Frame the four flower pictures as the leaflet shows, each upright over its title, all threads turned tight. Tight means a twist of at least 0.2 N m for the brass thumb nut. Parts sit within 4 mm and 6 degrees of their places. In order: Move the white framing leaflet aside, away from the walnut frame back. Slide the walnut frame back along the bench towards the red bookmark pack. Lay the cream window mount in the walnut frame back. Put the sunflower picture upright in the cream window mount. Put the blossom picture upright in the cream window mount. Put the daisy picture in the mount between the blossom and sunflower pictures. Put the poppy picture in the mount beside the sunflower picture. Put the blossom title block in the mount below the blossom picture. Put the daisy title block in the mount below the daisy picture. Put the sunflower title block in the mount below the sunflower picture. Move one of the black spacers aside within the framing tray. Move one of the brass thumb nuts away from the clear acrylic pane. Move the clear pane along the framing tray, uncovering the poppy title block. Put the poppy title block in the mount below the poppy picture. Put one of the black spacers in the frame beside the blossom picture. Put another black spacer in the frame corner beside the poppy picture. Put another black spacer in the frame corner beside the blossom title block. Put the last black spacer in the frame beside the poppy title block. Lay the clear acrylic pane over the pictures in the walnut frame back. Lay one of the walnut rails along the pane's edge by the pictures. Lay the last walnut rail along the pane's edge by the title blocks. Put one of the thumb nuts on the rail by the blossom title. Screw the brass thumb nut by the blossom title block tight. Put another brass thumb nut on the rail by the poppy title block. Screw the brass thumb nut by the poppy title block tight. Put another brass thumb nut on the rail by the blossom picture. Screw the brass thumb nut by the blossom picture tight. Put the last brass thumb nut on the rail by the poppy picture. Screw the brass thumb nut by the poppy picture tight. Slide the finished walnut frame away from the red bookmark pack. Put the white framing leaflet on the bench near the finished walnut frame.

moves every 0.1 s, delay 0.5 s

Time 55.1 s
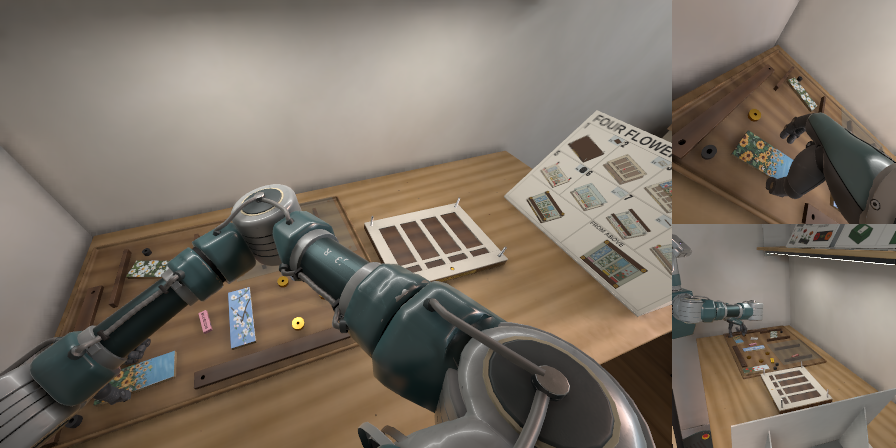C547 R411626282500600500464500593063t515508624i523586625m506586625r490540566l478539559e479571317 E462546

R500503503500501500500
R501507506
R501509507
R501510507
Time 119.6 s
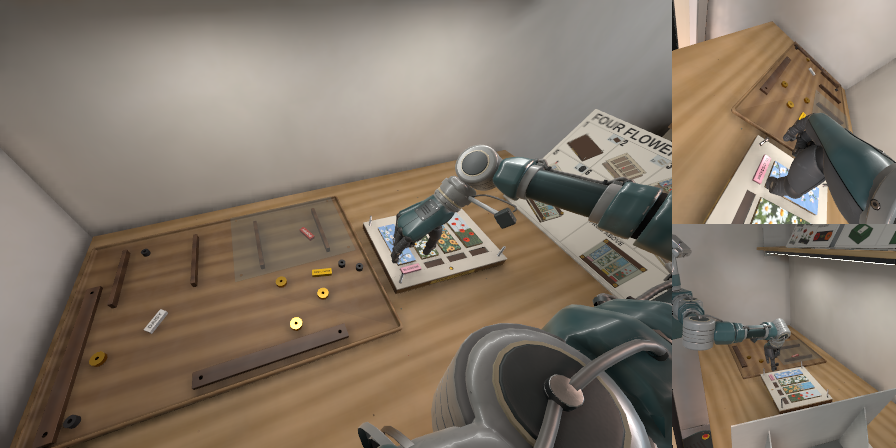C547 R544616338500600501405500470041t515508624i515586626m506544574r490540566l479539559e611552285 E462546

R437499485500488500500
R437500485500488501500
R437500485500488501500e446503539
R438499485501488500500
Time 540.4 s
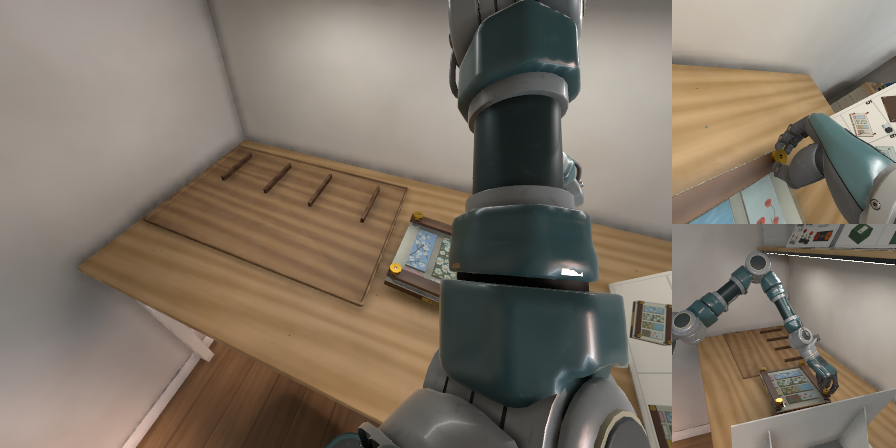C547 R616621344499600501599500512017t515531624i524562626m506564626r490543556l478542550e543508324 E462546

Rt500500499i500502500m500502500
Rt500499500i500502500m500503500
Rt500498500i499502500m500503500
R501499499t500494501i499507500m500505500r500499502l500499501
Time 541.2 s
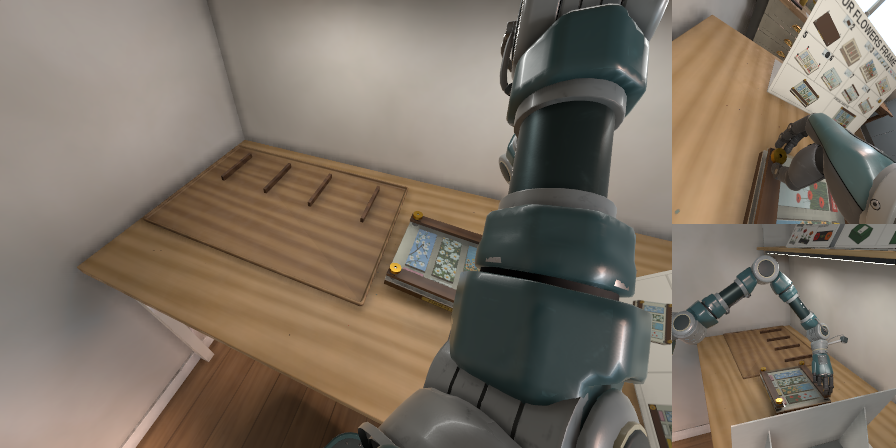C547 R616621345500600500576500435021t515528624i525564626m506566626r490543556l478542550e556510322 E462546

Rl501499503
Rr500500502
Rr500500502l500500501
Rl500500501
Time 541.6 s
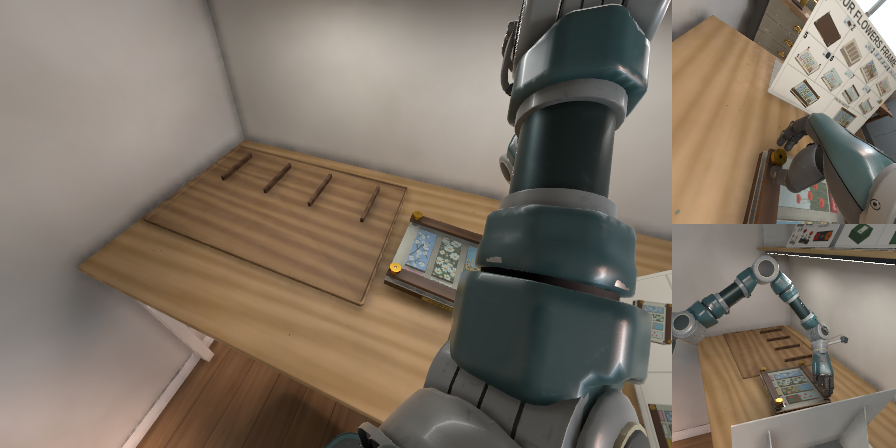C547 R616621345500600500576500436032t515524624i524571625m506571626r490541560l478540555e557510322 E462546

R500499498500493500500r500500502e507498496
R500498498500472500500r500499501e503488491
R500497498501455500500
R499497499501453500500
R498498499500457499500
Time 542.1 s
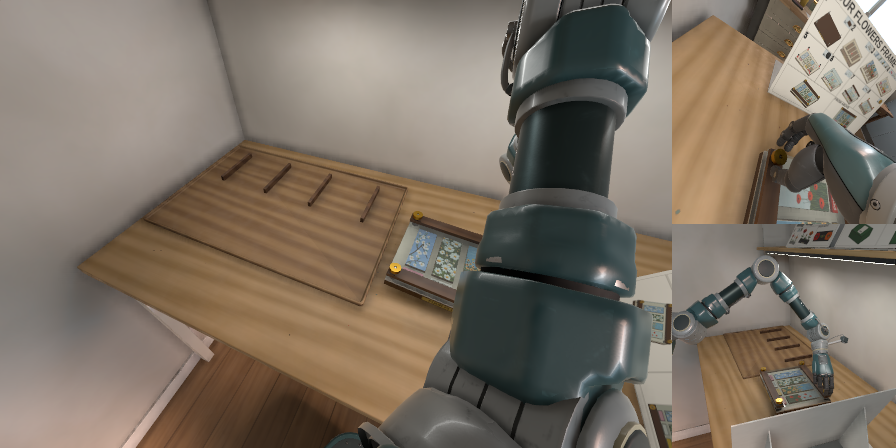C547 R616621345500600500577500436030t515524624i524570626m506570626r490541565l479539559e557510322 E462546

R498500499500462500500
R498500498500471501500e469521519
R499498498500480500500e492510507
R502497499501485499500
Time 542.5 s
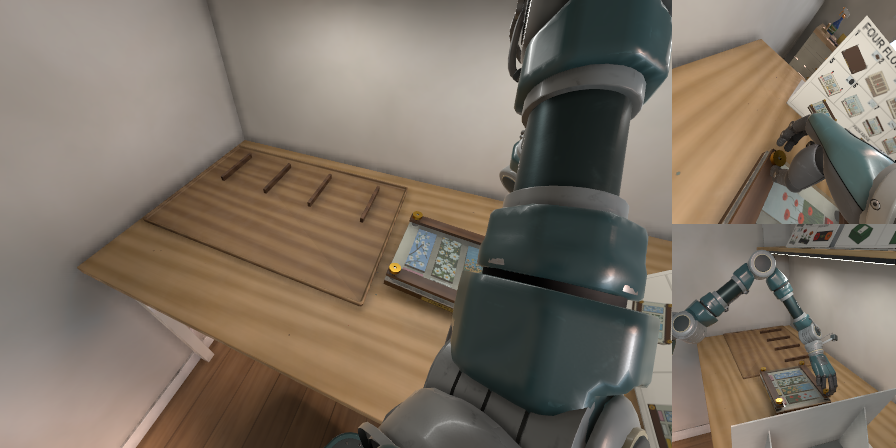C547 R616620345500600500597500475030t515524624i524570626m506570626r490540566l479539559e555505319 E462546

R501499498500486499500e504503502
R499500499500486500500
R499500499501486500500e511500499
R500499498500486500500
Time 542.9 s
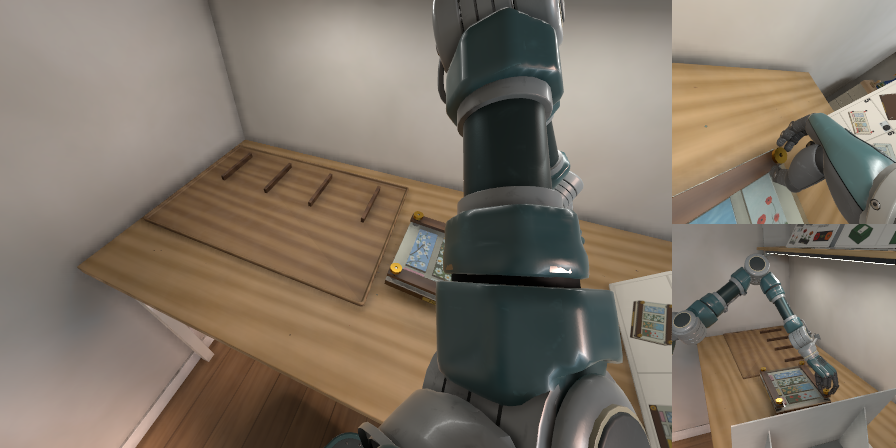C547 R616620344499600500597501524030t515524624i524570626m506570626r490540566l479539559e540510326 E462546

R500499498500485500500e516497496
R500500499500472500500e531493490
R500500499500454500500
R500500499500443501500
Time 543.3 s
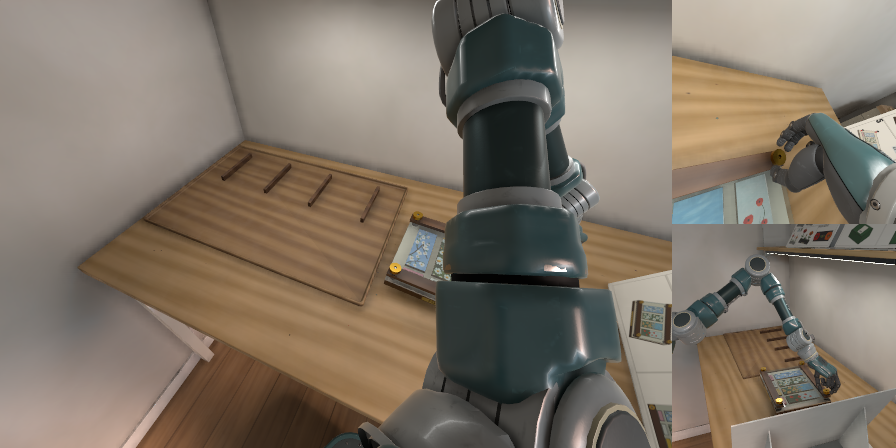C547 R616620345500600500590500544030t515524624i524570626m506570626r490540566l479539559e540511327 E462546

R500500498500440501500e544512491
R499500498500440501500
R499500498500440501500e534525498
R499500498500440501500
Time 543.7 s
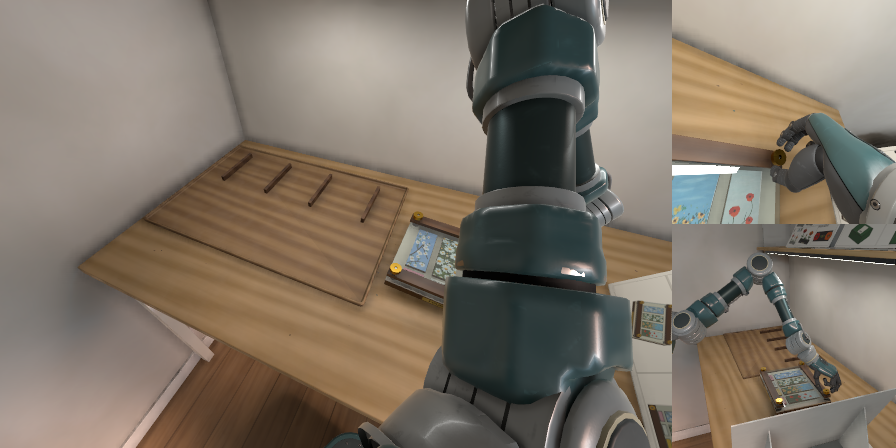C547 R616620345501600500569500573030t515524624i524570626m506570626r490540566l479539559e548509324 E462546

R500501498500440501500e527530500
R500500499500440501500
R500500499499440500500
R500499499499440500500e515528502
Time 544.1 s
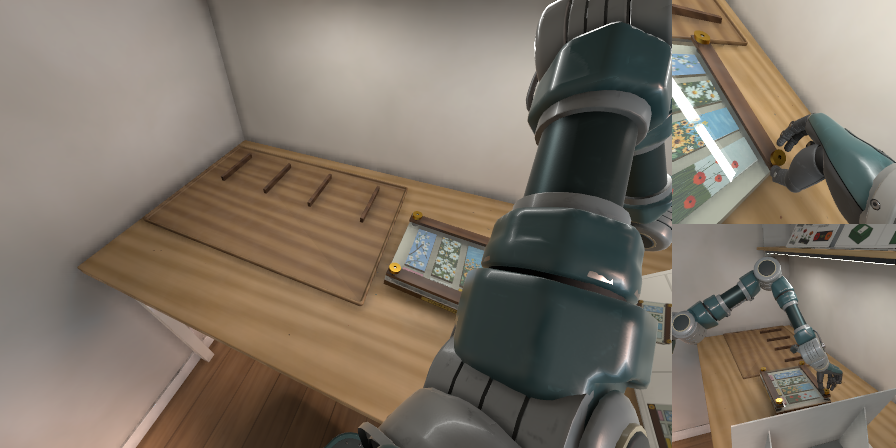C547 R616620345501600500499500600030t515524624i524570626m506570626r490540566l479539559e564512320 E462546

R501499499500441500500
R500500499500442500500e504523506
R500500499499443500500
R499500499499442500500e498507504
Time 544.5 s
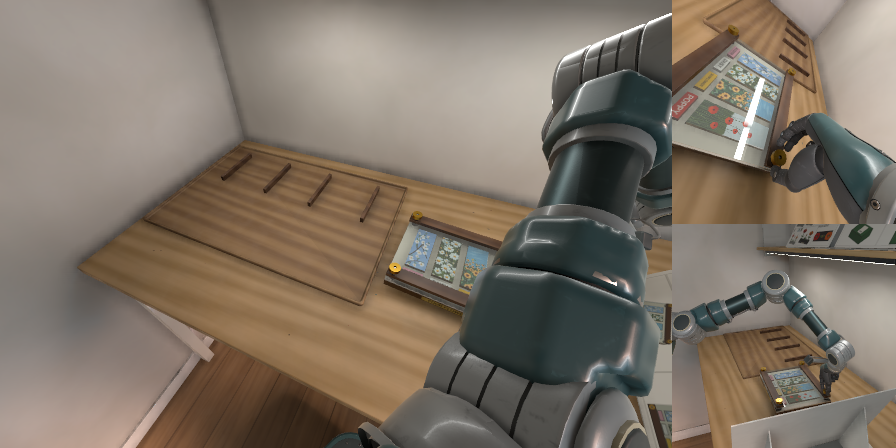C547 R616620345500600501415500553030t515524624i524570626m506570626r490540566l479539559e575523320 E462546

R499499499500442501500i500499500m500499500e495497502
R499499499500456501500t500504501i500494500m500494500
R499499499500479500500
Rt500505500i500494500m500494500
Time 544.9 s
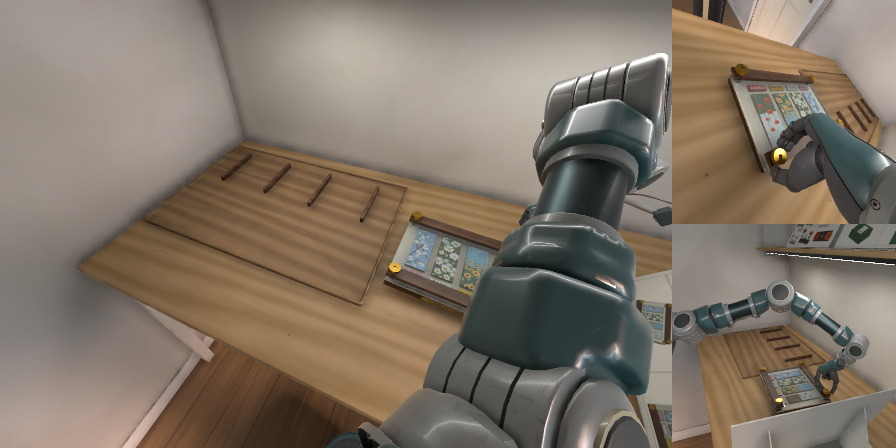C547 R616621345500600501405500468030t515524624i524570626m506570626r490540566l479539559e577531322 E462546

Rt500506500i500496500m500496500
Rt500505498i500498499m500497498
Rt500510497i499496498m500495497r500500497l500500498
Rt501514495i499494497m500493496
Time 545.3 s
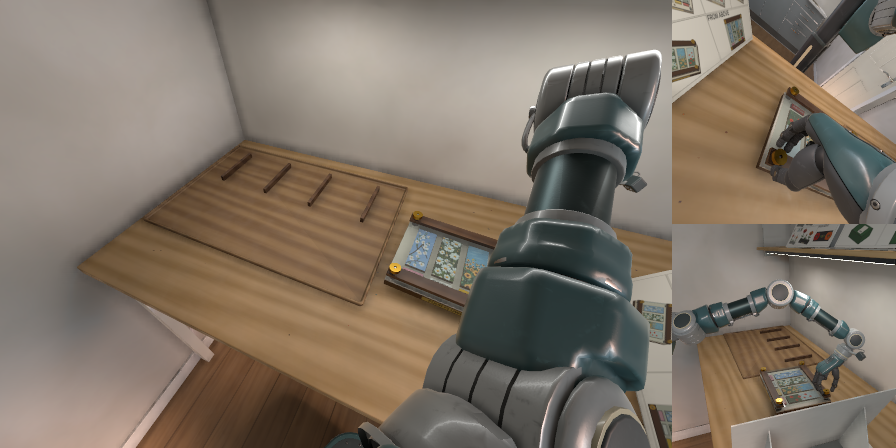C547 R616620345499600500446500416028t515525624i524568626m506568626r490540566l479539559e574530324 E462546

Rt501511497i499495499m500494498r500500497l501500497
R499499499500516500500t500508498i499496499m500495498r500500497
R499499498500539499500r500500497l501501498
R499499498500555500500r500500497l500500498
R499499498501559500500m500494498r500500497l500500498e518500488
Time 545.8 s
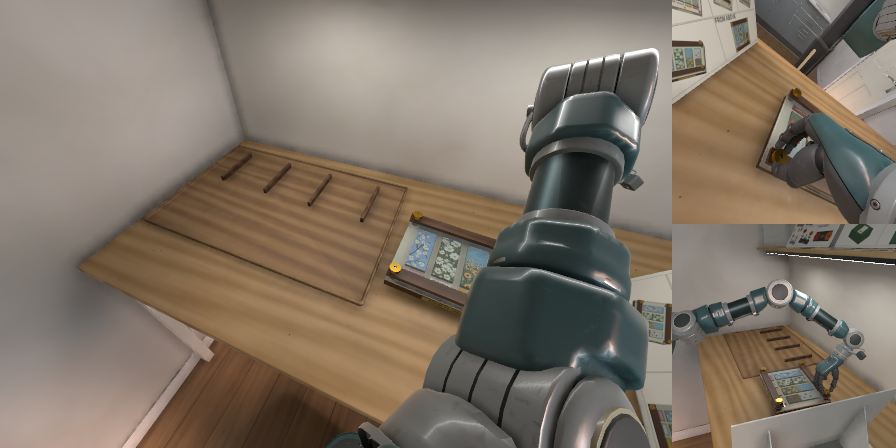C547 R616621345500600500450500413018t515530624i524563625m506564625r490540565l479539559e573530324 E462546

R498499499501559500500t501509498i499495499l500500498
R498499499500560499500t501511497m500493498r500501498l500501498
R498499500500560500500t501513496i499494498m500493497r500501498l500501498e498483494
R499499500501560500500
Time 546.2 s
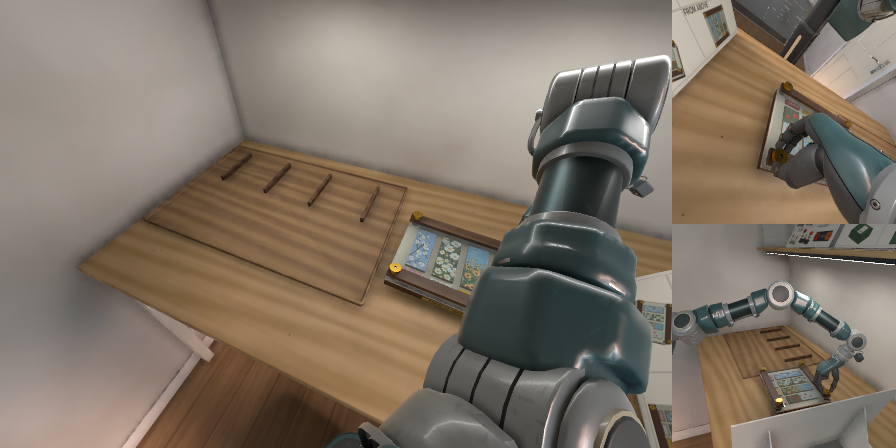C547 R616621345500600500429500430018t515530624i524563625m506564625r490540561l479540556e577531322 E462546

R499499500501559499500r499501499l500501499e488477497
R499499499501559499500l500501499
R499499500500560499500e481476499
R499498500500560499500t502513496i499496499r500502499
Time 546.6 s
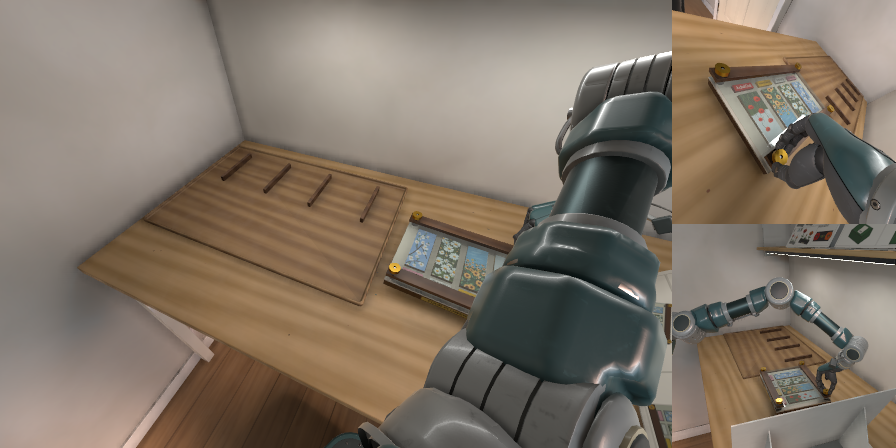C547 R616621345500600500401500511018t515530624i523562625m506563625r490540558l479540553e581527317 E462546

R500498499500559499500e475479501
R500498499501559499500
R500498499500559499500e464490510
R500498499500560499500
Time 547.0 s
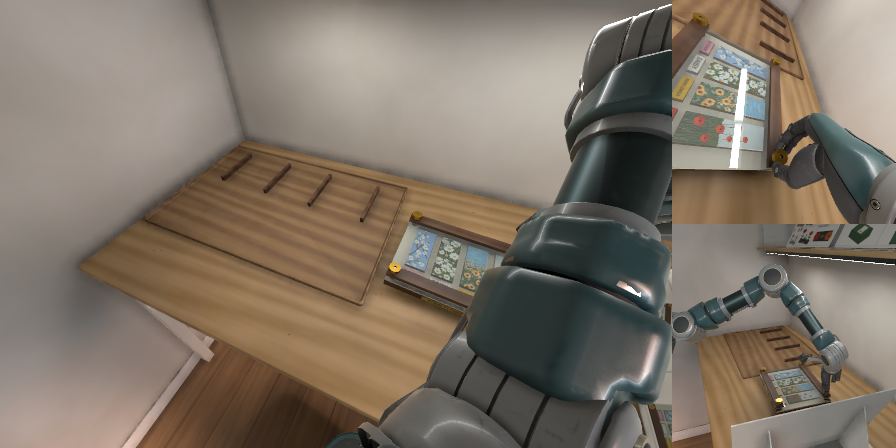C547 R616621345500600500446500584017t515530624i524561625m507563625r490541557l478541551e576516316 E462546

R500498499500560499500
R500498499500560500500e452514522
R500499499500559500500
R500499499499560499500e496507506
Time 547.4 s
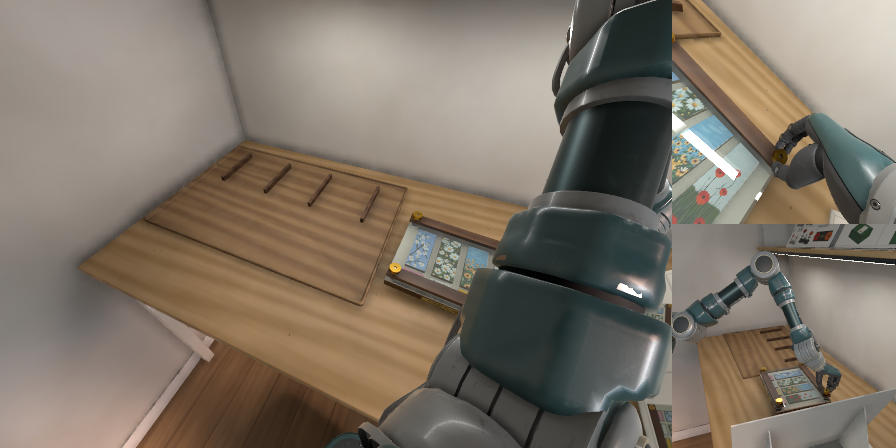C547 R616621345500600500531500595017t516530624i523562625m507564625r490543556l478542551e565506316 E462546

R501499498499560500500e529500495
R502499498500559500500t500510497i499493498e552502489
R501499498500544500500t500505499i500497499m500497499e548506490
R500499498499521500500t500501500i500501500m500501500
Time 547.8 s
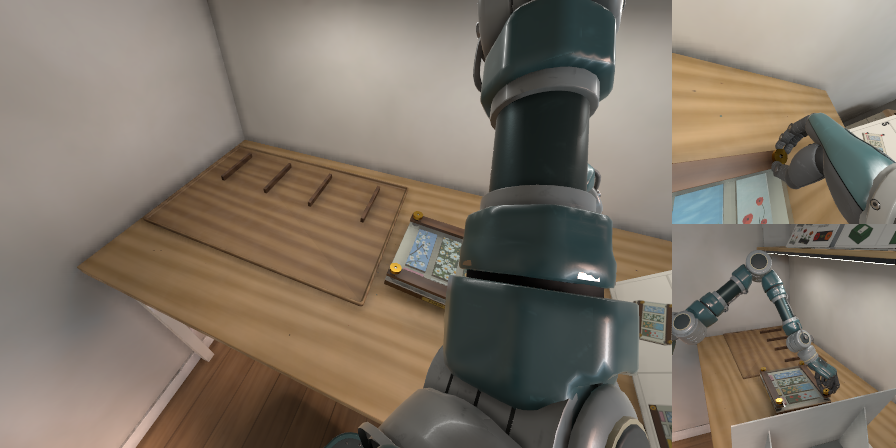C547 R616621345499600500593501536017t516531624i524563625m507564625r490543556l478542551e545507323 E462546

Rt501501499i500503500m500502500
Rt501500499i500503500m500503500
Rt501499500i500503500m500503500
Rt500497500i500504500m500503500
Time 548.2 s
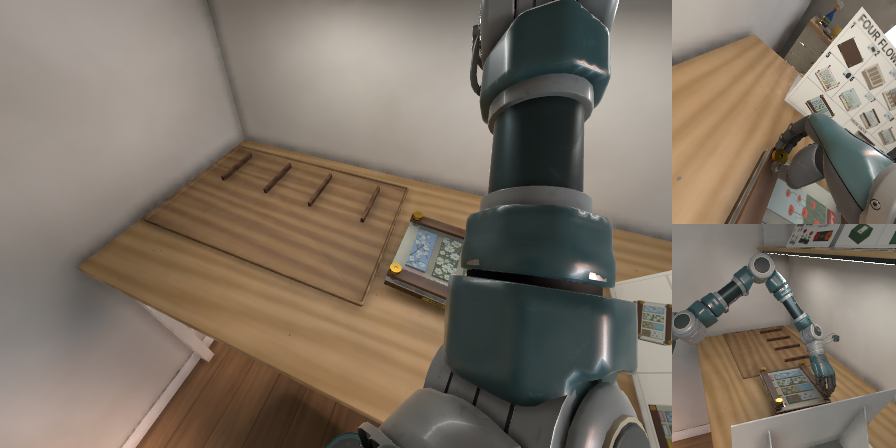C547 R616621345500600501587501451017t516531624i524562625m507564625r490543556l478542551e552509323 E462546

Rt500497500m500503500
hold
Ri500502500r500499502l500499501
Rt499499500r500498506l501498505
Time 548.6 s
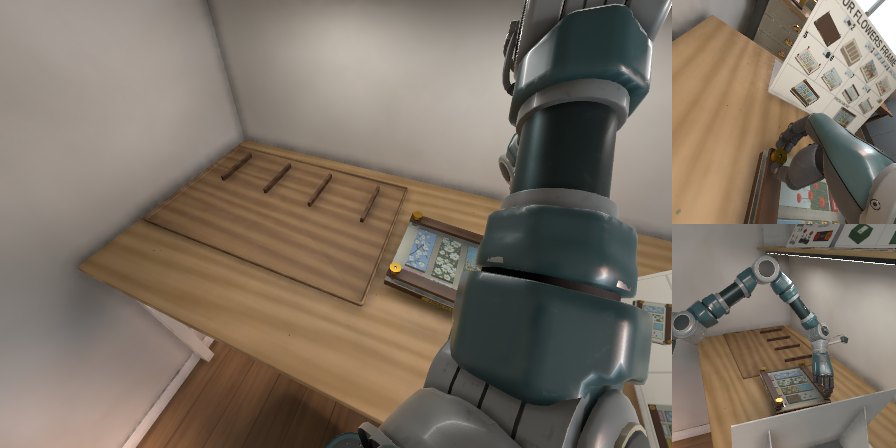C547 R616621345500600500576500435021t516529624i524564625m507566625r490543556l478542551e557510322 E462546

Rr500499504l500499504
Rt499499500l501498504
Rr500498504l501498503
R500498498500486500500l501499503e505494494
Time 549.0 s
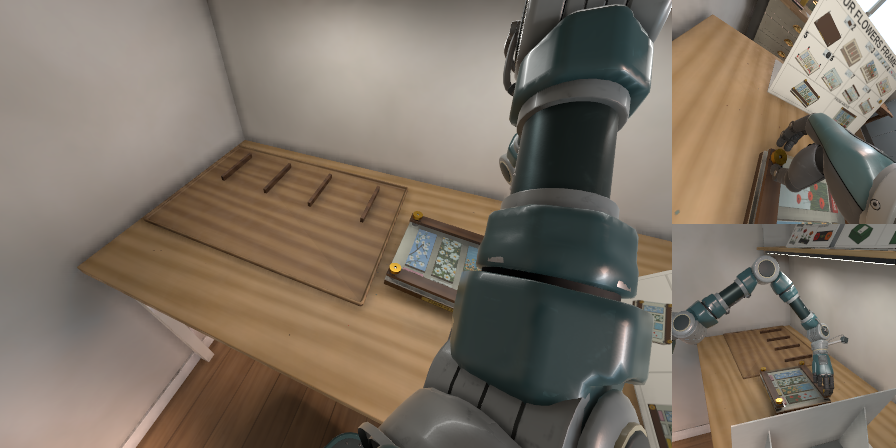C547 R616621345500600500576500436028t516526624i524569625m507570625r490543556l478542551e557510322 E462546

R501497498500463500500t500499501
R500497498501452500500r500500502
R498497499501455500500l500500501
R498498499500460499500r500501501
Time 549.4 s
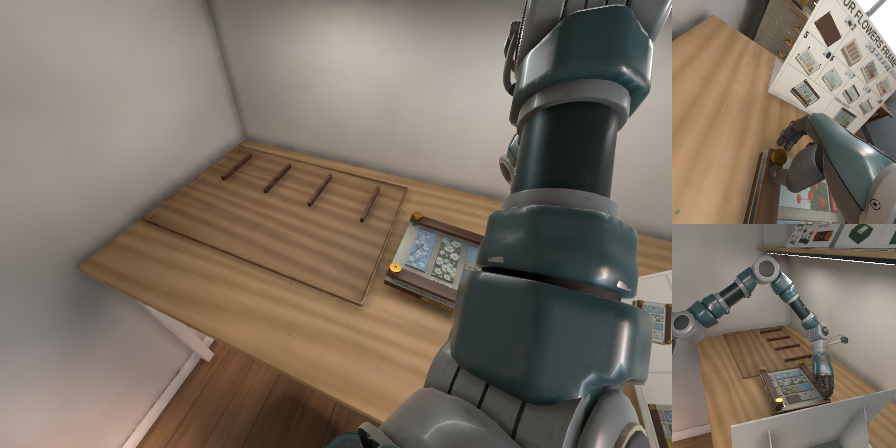C547 R616621345500600500576500436030t515525624i524570625m507570625r490541561l478540555e557510322 E462546

R498500499500466500500r500501501e458523524
R498500499500475501500e476518516
R501498499501482500500e496508506
R501498498501486499500l500501500e503504502
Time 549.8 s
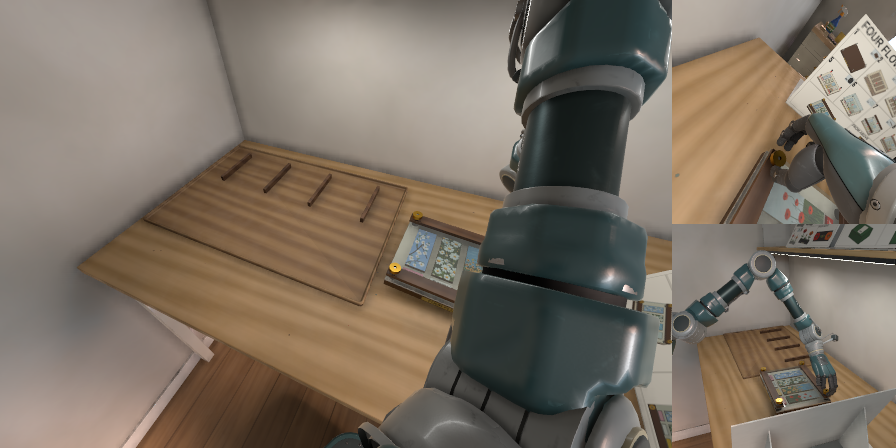C547 R616620345500600500596500474031t515524624i524570625m507570625r490539565l479539558e554505319 E462546

R500499498501486499500
R499499499500486500500e508502500
R499500499500486500500e512499498
R500500498500486500500
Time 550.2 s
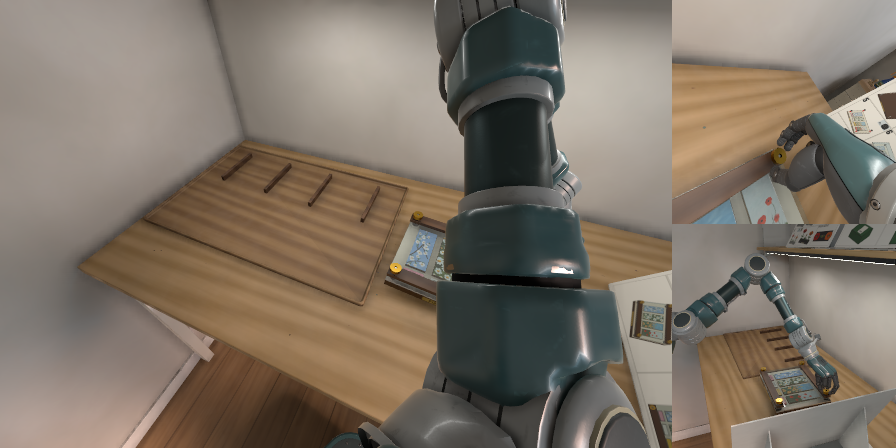C547 R616620344500600499597501523031t515524625i524570625m507570625r490540566l479538559e540510326 E462546

R500500498500484500500e517498496
R500499499500469501500e535492488
R500499499500452501500
R501500498501442500500
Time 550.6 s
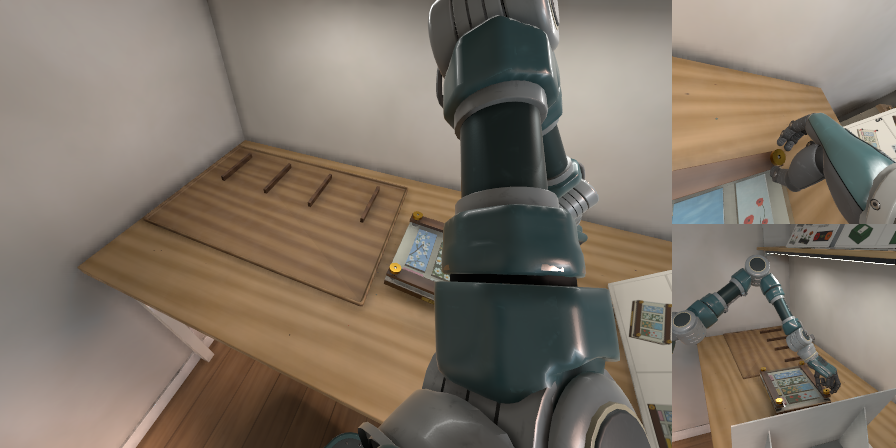C547 R616620345500600500590500543031t515524625i524570625m507570625r490540566l478539559e540511327 E462546

R500501499501440500500
R499501499500440501500e538521496
R499500498499440501500
R499500498499440501500e529527499
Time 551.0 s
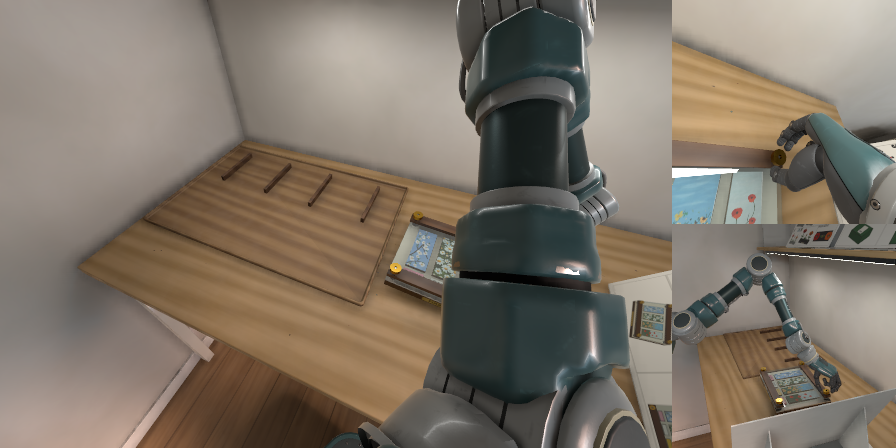C547 R616620345500600499573500569031t515524625i524570625m507570625r490540566l479539559e548509324 E462546

R500500498500440501500
R500500498500440501500e523530500
R500500499500440501500
R500500499499440500500e514528502
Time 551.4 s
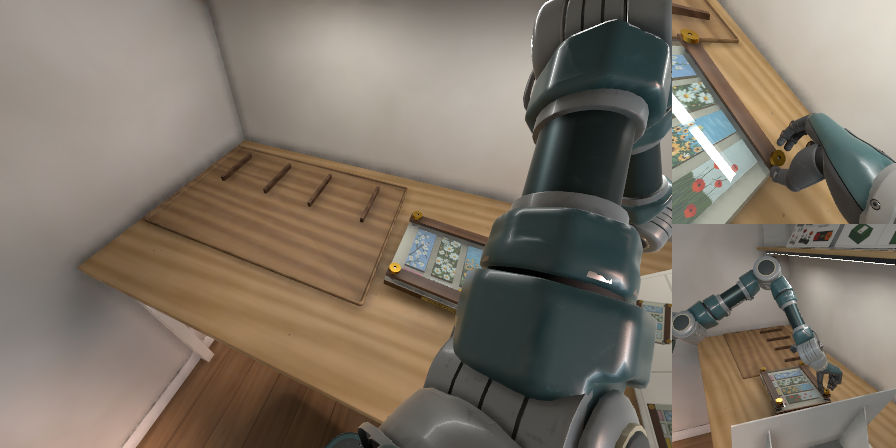C547 R616620345501600500506499600031t515524625i524570625m507570625r490540566l479539559e565513321 E462546

R500499499500440500500
R500499499500441500500
R500499499500443500500
R500500499499443500500e496506504
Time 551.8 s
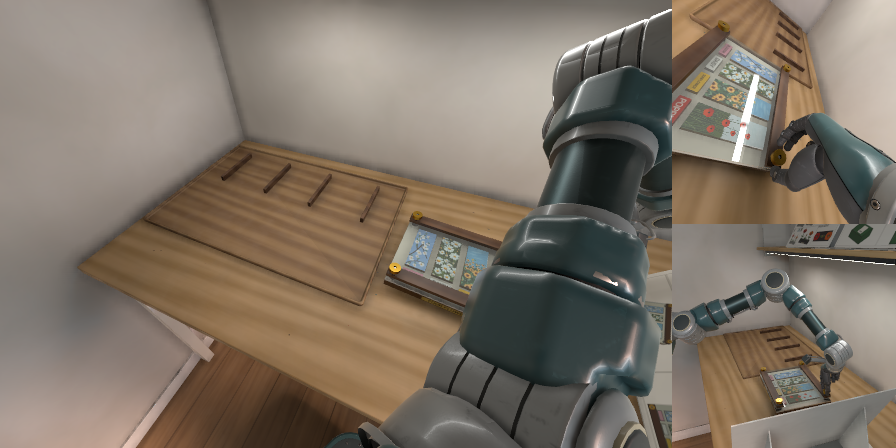C547 R616620345500600500426500567031t515524625i524570625m507570625r490540566l479539559e575523320 E462546

R499500499499443500500t500502500i500499500m499499500
R499500500500460500500t500506500i500494500m499495500
R499499500500483500500i500491500
Rt500505500i500496500m500495500
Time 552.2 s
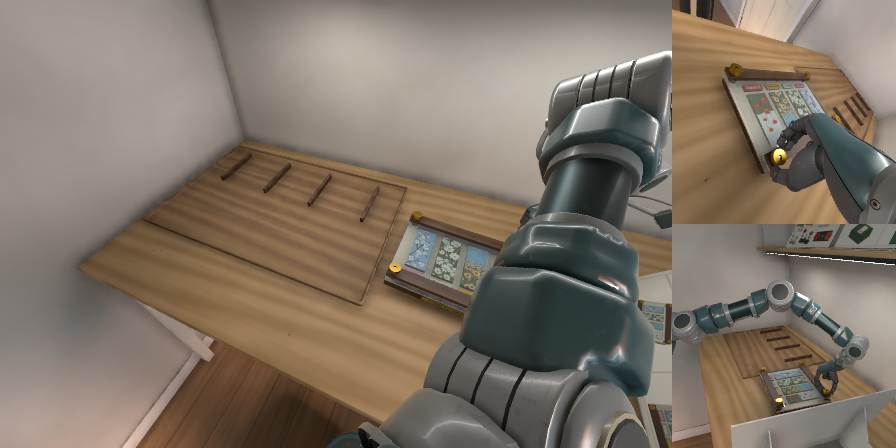C547 R616620345500600501403500474031t515524625i524570625m507570625r490540566l479539559e578531321 E462546

R500500498t500505500i500496500m500495500
Rt500501499i500499500m501500500
Rt500506498i499496499m500498499r500500499
Rt501512496i499494498m500496498r500500497l500500497
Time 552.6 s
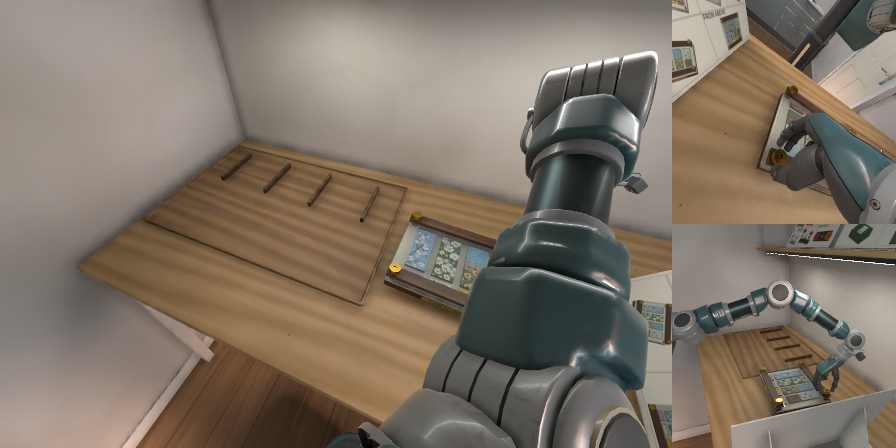C547 R616621345500600500447500415027t515526625i524568625m506568625r490540566l479539559e573530324 E462546

R499499499500502500500t501513496m500495498l501500497
R499499498500520500500t501510498i499496499m500496499r500500497
R499499498500543499500t500509498r500500497l501501498
R499500498501556499500r500500497l501500498
R498500498501560500500t501510497i499495498m500495498r500500497l500500498
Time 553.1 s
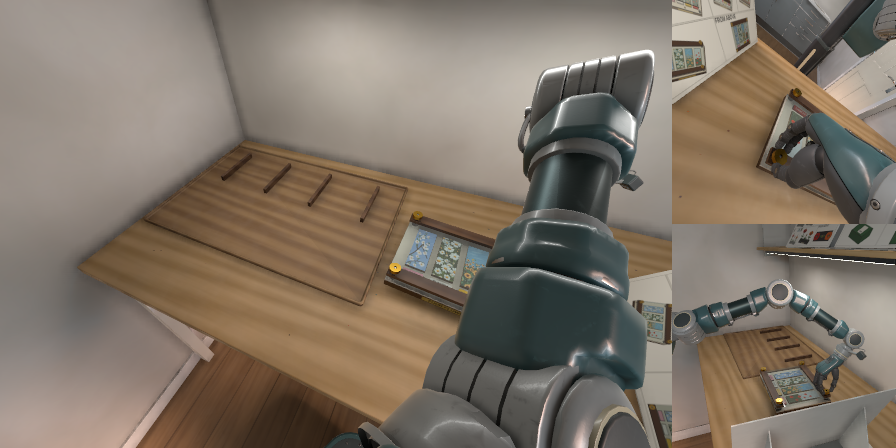C547 R616621345500600500450500413020t515529624i524563625m506565625r490540566l479539559e573530324 E462546

R498500499501560500500t502511496i499494498m499494497r500500497l500500498e510492490
R498500499500560500500t502513496i499494498m499494497l500500498
R498499500500559500500r500501498l500501498e495483496
R499499500501559499500
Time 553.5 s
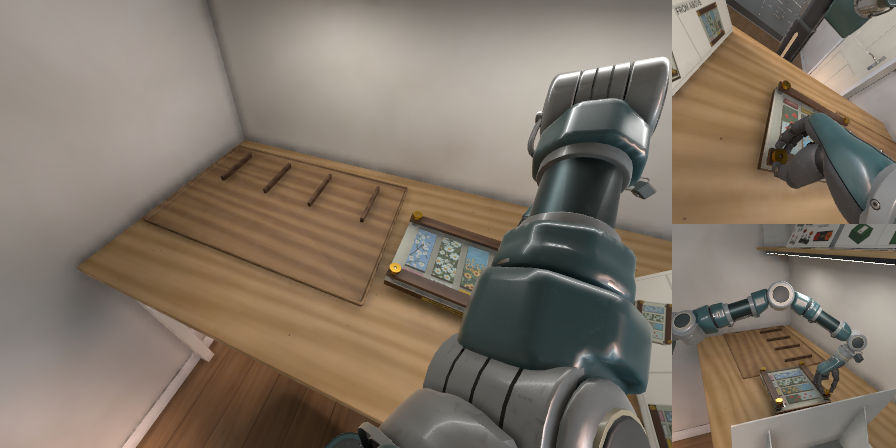C547 R616621345500600500426500433018t515531624i524563625m506565625r490540562l479540556e577532322 E462546

R499499500501560499500r499501498l500501499
R499499500501560499500e484476498
R499499500501559499500
R499499500500559499500r500502499l500501499e477477500
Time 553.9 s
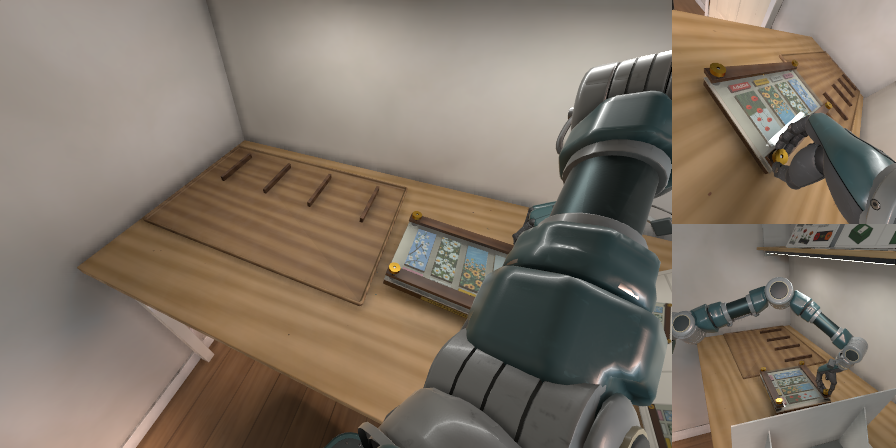C547 R616621345500600499401500515018t515530624i524562625m506564624r490540559l479540553e581526317 E462546

R500498500500559499500
R500498500500560499500e470484505
R500498500500560499500
R501498499500560499500e455501519
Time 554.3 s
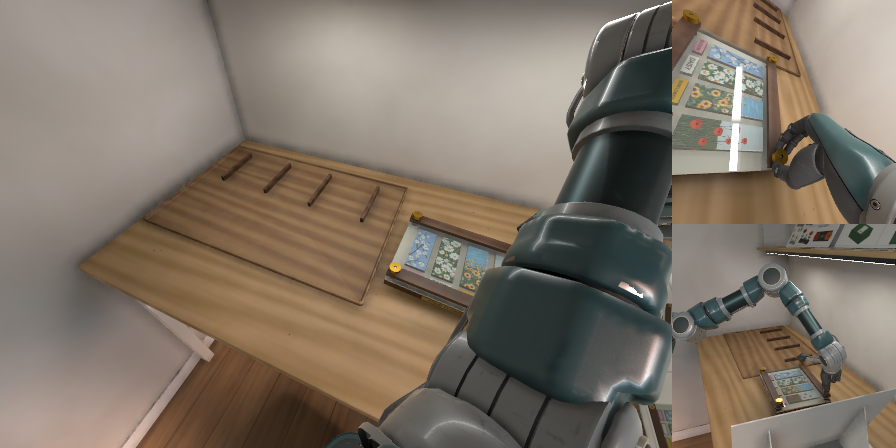C547 R616621345499600500450500587017t515530624i524562625m506564624r490541557l478541552e575516316 E462546

R501498499500559499500
R500498499500559499500
R500499499500560500500e471513514
R500499498500560500500e500506504
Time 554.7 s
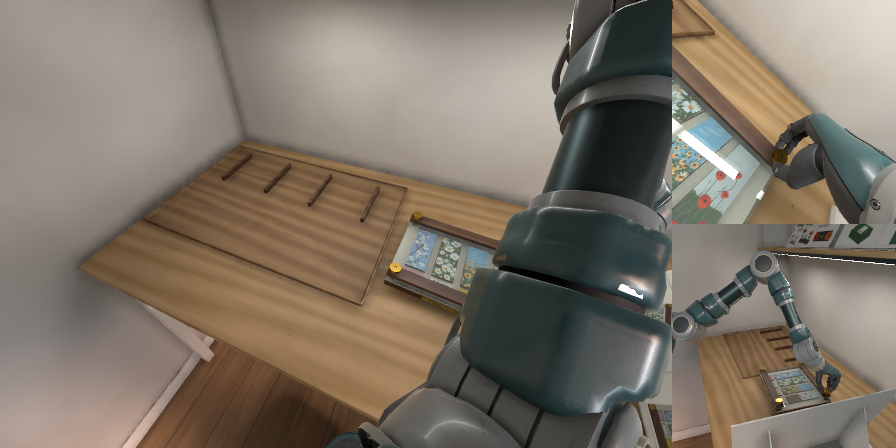C547 R616621345499600500535500594017t515530624i524562625m506564624r490543556l478542551e564506316 E462546

R502499498499561499500e532501495
R502500498499559500500t502510497m500495498e553504489
R501499497499540500500t501504499i500498499m500498499e544506491
R500499497499517500500t500501500i500501500m500501500
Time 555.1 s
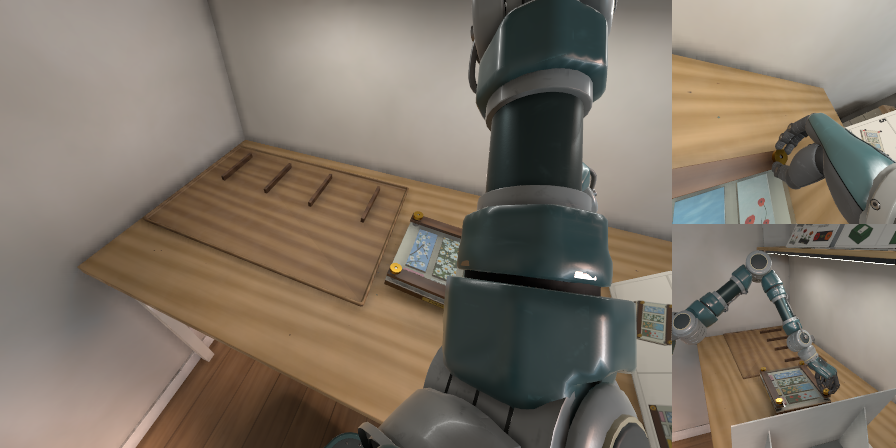C547 R616621345500600500595500532017t515530624i524562625m506564624r490543556l478542551e545508324 E462546

Rt500500499i500502501
Rt500500499i500503500m500502500
Rt500499500i500503500m500503500
Rt500497500i500503500m500504500
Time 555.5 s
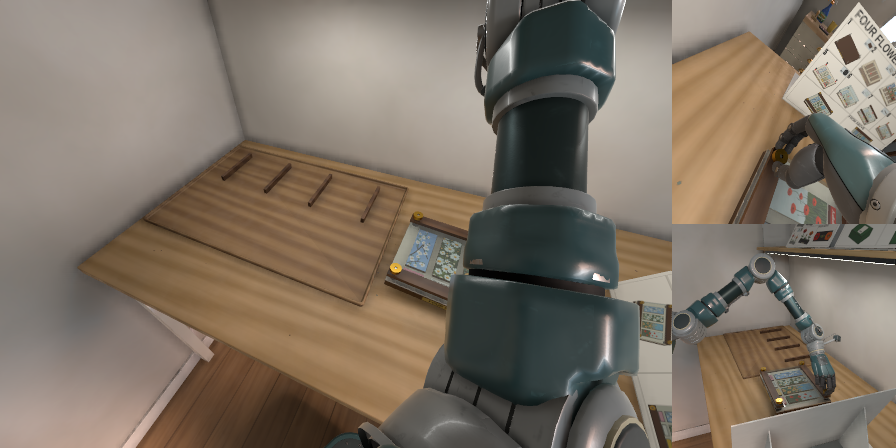C547 R616621345500600501585501447017t515531624i524562625m506564624r490543556l478542551e553509323 E462546

Rm500501500
hold
Rt500499500i500502500m500500501r500498502l500499502
Rt500499501m500501501r500499504l500499503
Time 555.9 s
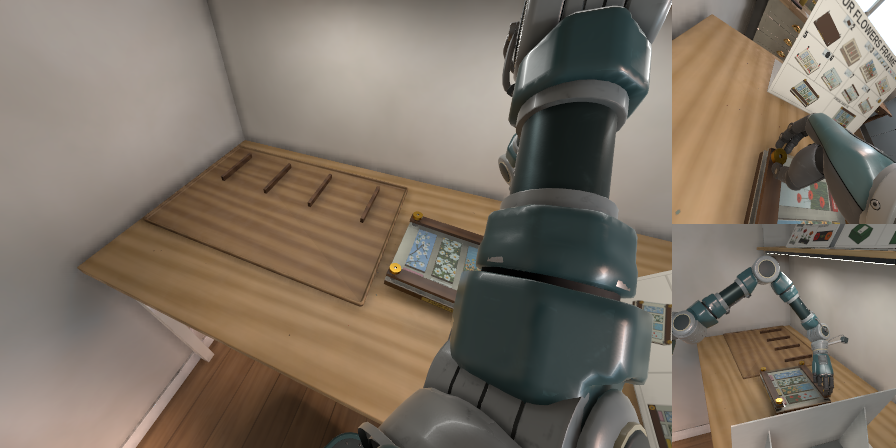C547 R616621345500600500576500435021t515528624i524565625m506566624r490543556l478542551e557510322 E462546

Rt500498501r500497505l501498506
Rm501501500r500499506l500499504
R500499499501498500500i500501500l500500503
R500498499501482500500r500501503l500500502e499493495
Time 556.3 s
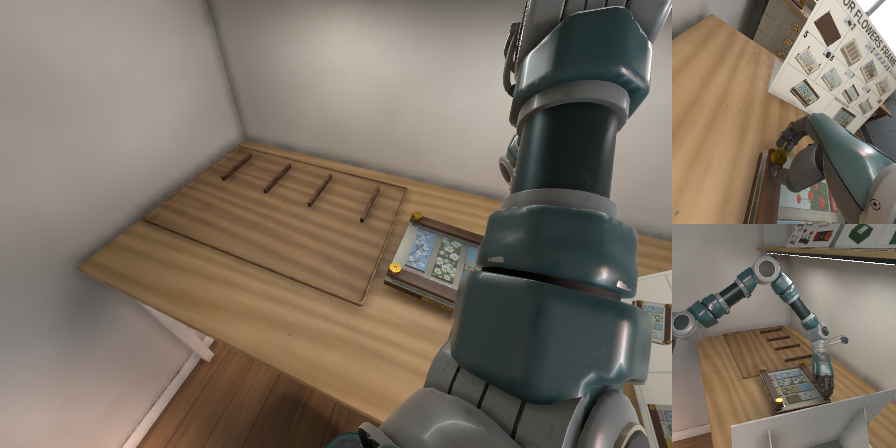C547 R616621345500600500576500435027t515526624i524567625m506568624r490543556l478542551e557510322 E462546

R501496498500461499500r500500502
R500496498500453499500r500500502
R499497499500454500500l501500501
R499499499500460500500r500500501
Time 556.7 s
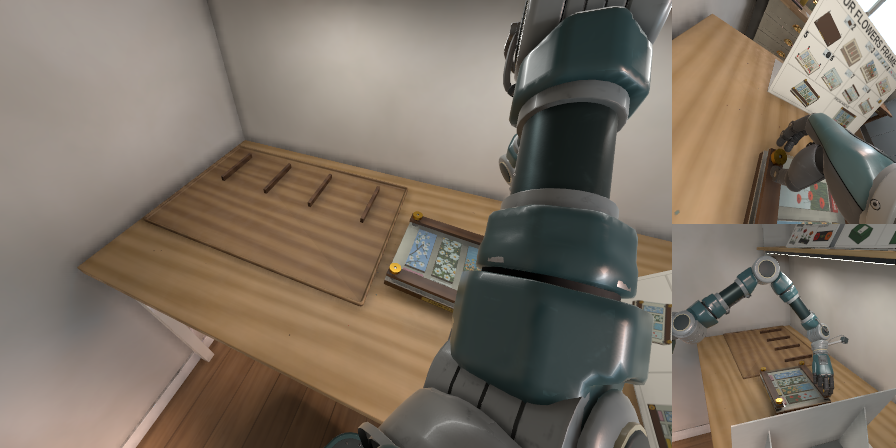C547 R616621345500600500576500436030t515524625i524569625m506569625r490540563l478540556e557510322 E462546

R498500498500470501500
R498500498500478501500l500499501e480517514
R500499498501481500500e493511508
R501498498501482499500e499509505
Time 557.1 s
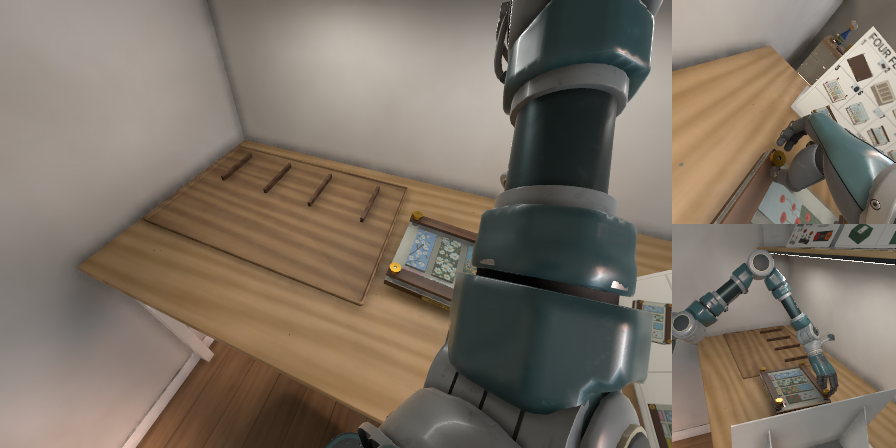C547 R616620345500600500599500484031t515524625i524570625m507570625r490540565l478540558e552505320 E462546

R500499498500482499500e503506503
R499500499500475500500e515502499
R500501499500462501500e538493490
R500502498501461500500t500506500i500495500m500495500e548489484
